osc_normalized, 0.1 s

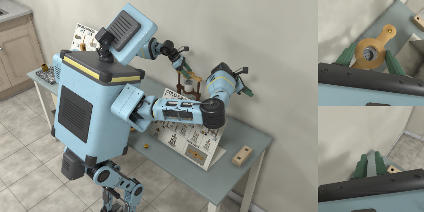R 550 -532 351, 56 -53 -64, -69 -72 0, 19. L 595 -114 279, 32 -56 -76, -86 -51 1, 70. Base. Camera -627 -1024 1207, 57 55 -61, 68 -74 -3

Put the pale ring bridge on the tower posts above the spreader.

[0.000, 0.000, 0.000, 0.000, 0.000, 0.000, 0.65, 0.000, 0.000, 0.000, 0.000, 0.000, 0.000, -0.53, 0.000, 0.000, 0.000]
